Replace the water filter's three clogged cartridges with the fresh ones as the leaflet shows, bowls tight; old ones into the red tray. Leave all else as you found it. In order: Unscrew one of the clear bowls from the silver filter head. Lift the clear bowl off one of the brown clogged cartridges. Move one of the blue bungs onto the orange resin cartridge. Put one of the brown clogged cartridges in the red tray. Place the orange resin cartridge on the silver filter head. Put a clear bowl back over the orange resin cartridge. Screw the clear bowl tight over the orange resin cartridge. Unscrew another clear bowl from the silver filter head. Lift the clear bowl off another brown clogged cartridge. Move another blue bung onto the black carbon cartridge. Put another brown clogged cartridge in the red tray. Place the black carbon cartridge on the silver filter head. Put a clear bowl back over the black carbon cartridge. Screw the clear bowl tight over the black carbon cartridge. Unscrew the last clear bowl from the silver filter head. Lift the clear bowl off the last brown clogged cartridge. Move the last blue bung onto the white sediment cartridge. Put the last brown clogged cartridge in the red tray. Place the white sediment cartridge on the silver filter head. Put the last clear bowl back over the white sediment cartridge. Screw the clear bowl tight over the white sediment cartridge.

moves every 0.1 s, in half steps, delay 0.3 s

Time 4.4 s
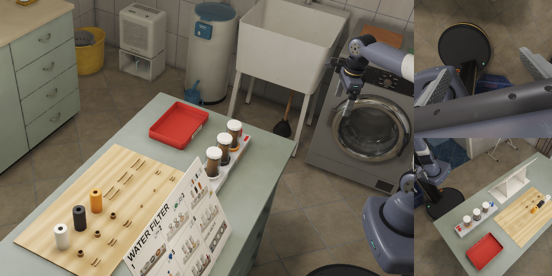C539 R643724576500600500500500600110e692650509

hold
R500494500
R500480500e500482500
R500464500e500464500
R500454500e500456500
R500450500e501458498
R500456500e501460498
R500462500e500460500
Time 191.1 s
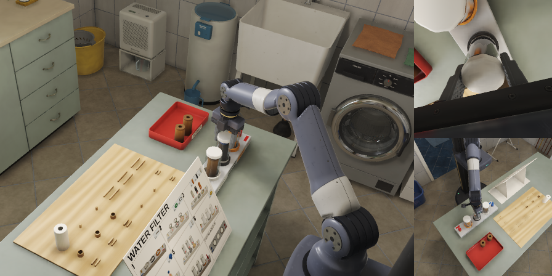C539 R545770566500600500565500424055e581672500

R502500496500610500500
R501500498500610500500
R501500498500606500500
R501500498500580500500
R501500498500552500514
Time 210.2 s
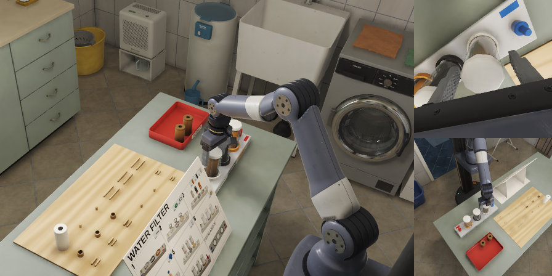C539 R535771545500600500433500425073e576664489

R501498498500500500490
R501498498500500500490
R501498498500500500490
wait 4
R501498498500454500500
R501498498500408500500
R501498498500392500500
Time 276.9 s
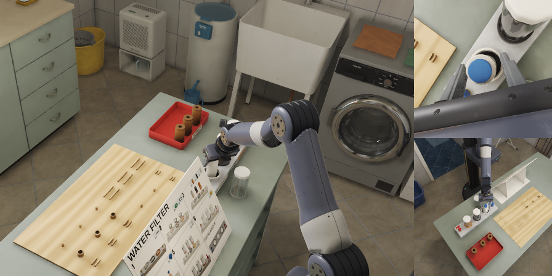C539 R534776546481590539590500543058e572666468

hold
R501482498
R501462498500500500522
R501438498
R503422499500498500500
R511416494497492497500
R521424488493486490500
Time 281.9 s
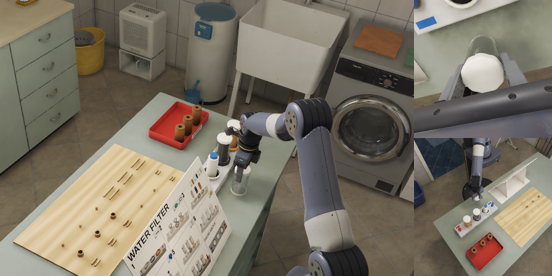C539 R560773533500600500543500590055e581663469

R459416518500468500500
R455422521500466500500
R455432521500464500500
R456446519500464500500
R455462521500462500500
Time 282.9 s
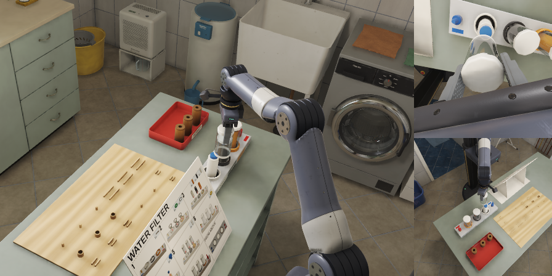C539 R539742543500600500487500599055e574665468

R492498503
hold
hold
hold
R503512499
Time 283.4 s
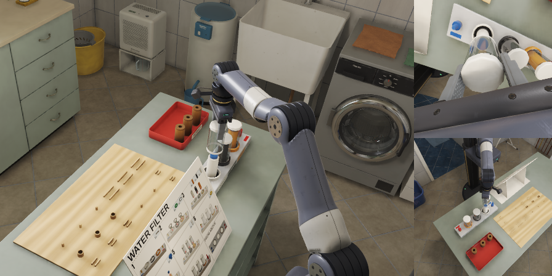C539 R535741545500600500475500597055e571669470

R503530497
R502548496
R501560498
R501568498
R501570498
R501560498
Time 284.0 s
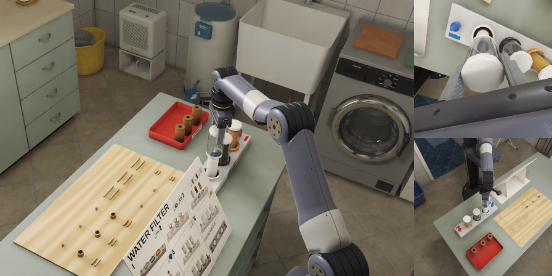C539 R535751545500600500475500597055e570671471

R501550498
R501536498
R502524496
R503510497
hold
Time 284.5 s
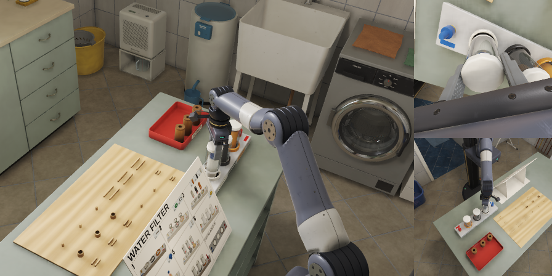C539 R535767545500600500475500597055e569676474

hold
R501502498500544500500
R501502498500592500500
R501502498500610500500
R501502498502612501500
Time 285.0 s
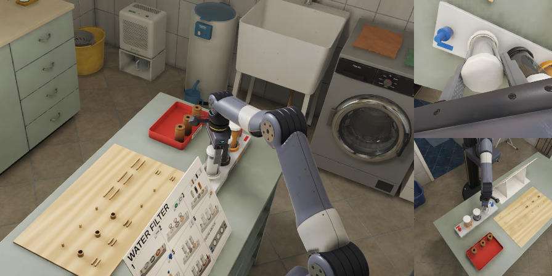C539 R535768545500600500488500599055e569677475

R501502498502612501500
R501502498502612501500
R501502498502612501500
R501502498502614501500
R501502498502610501500
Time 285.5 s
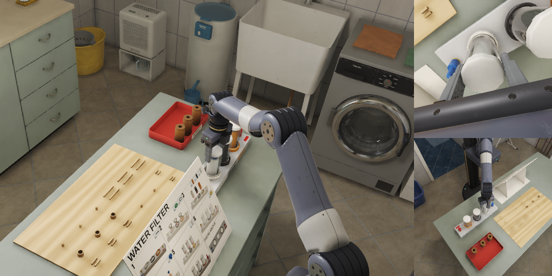C539 R535768545500600500578500562055e569677475

R501502498502612501500
R501502498500610500500
R501502498500612500500
R501502498500612500500
R501502498500612500500
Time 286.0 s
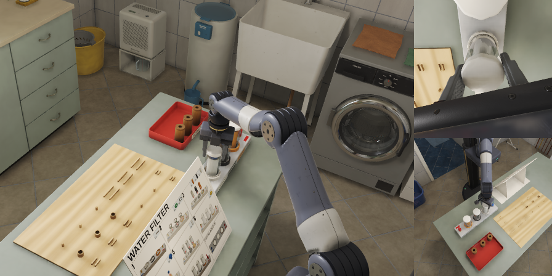C539 R535769545500600500593500463055e569677475

R501502498500612500500
R501502498500614500500
R501502498500610500500
R501502498500606500500
R501502498500582500500
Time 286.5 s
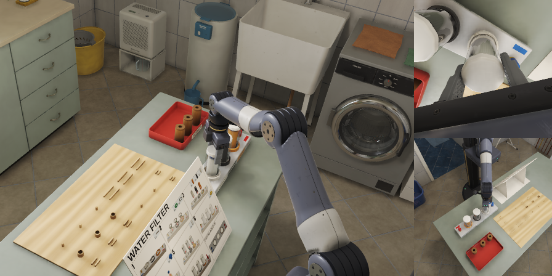C539 R535769545500600500515500401055e569677475

R501502498500552500514
R501502498500528500509
hold
hold
R501496498500492500500
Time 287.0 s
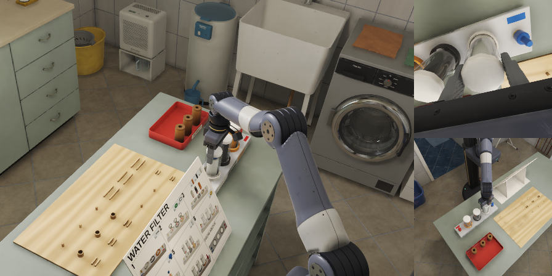C539 R535769545500600500453500412064e569677475

R501496498500458500500
R501498498500420500500
R501498498500402500500
R501498498500398500500
R503498499500398500500
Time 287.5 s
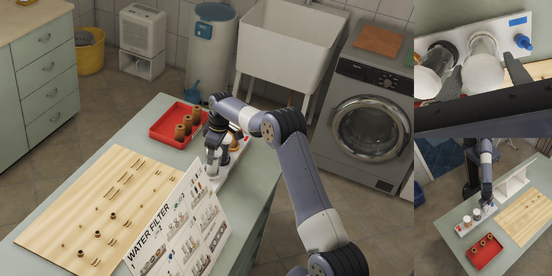C539 R535769545500600500490500400064e569677475

R503500497500398500500
R502500496500398500500
R501498498500398500500
R500496500500400500500
R501498498500400500500
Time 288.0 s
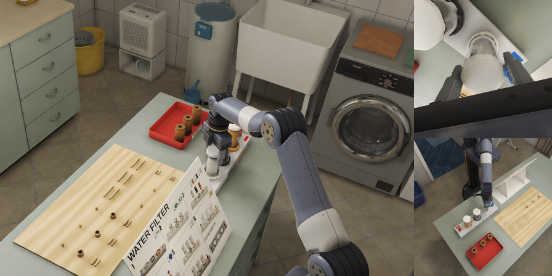C539 R535769545500600500569500428064e569677475

R501498498500398500500
R501498498500398500500
R501498498500398500500
R501500498500398500500
R503498499500398500500
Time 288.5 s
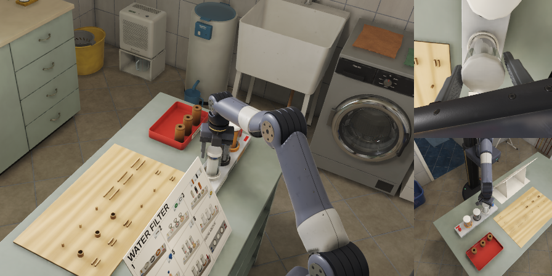C539 R535769545500600500599500515064e568677475

R503498499500398500500
R501498498500400500500
R501498498500398500500
R501498498500398500500
R501498498500400500500
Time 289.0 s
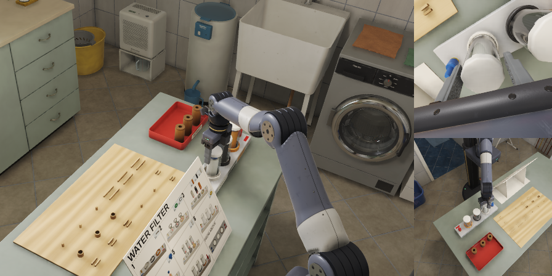C539 R535769545500600500545500589064e569677475

R501498498500400500500
R501500498500398500500
R502500496500398500500
R501498498500404500500
R503496499502424501500
